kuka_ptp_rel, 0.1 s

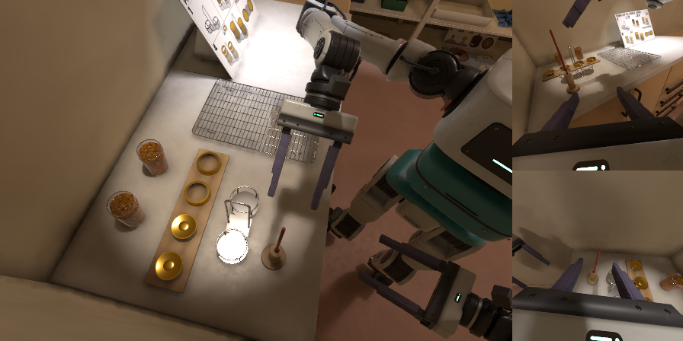R joints 43 86 -17 130 -90 62 18, 470 -271 1163, 69 37 -62, 47 -88 0, 70. L joints 17 12 -23 121 -111 77 -37, 386 -72 1016, 10 -93 -36, -99 -10 -1, 92. Torso joints 390. Base. Camera 671 -191 1621, -36 -32 -88, -71 70 4

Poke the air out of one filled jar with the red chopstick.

R: PTP_REL {A1 0.46, A2 -2.08, A3 -0.70, A4 -0.10, A5 -1.93, A6 1.09, A7 0.59}
R: GRIP(40.3)
